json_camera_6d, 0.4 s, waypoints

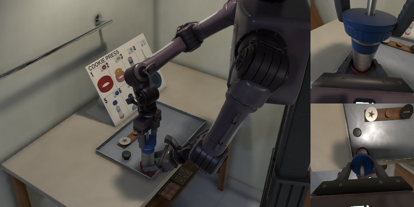R -28 139 1434, 0 82 57, 59 -46 66, 64. L -25 233 1499, -82 27 51, 30 -56 78, 62. Base. Camera 1082, 0 -82 -58
{"right": {"position": [-0.028, 0.139, 1.434], "rotation": [-0.805, -0.341, 0.486, 0.594, -0.462, 0.659], "gripper": 0.064}, "left": {"position": [-0.025, 0.233, 1.499], "rotation": [-0.494, -0.786, -0.372, 0.298, -0.555, 0.777], "gripper": 0.062}, "base": [0.000, 0.000, 0.000]}

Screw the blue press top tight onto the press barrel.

{"right": {"position": [-0.028, 0.139, 1.435], "rotation": [-0.805, -0.344, 0.484, 0.594, -0.468, 0.655], "gripper": 0.079}, "left": {"position": [-0.025, 0.233, 1.500], "rotation": [-0.494, -0.787, -0.371, 0.298, -0.553, 0.778], "gripper": 0.052}, "base": [0.000, 0.000, 0.000]}
